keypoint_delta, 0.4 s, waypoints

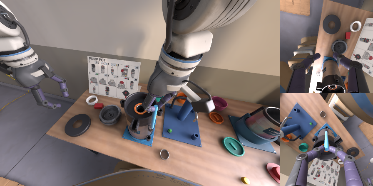R 51 231 163, -7 99 12, -87 0 -50, 8, tips 0 -12 145, 0 13 146. L -289 265 218, 0 100 0, 1 0 100, 34, tips 0 26 146, 0 -25 147. Base. Camera 594, 0 73 68, 100 0 0

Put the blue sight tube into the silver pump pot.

R499508506492500494506500503t500512495i500482492 L500500500500500495500500504i500500500 B500500500
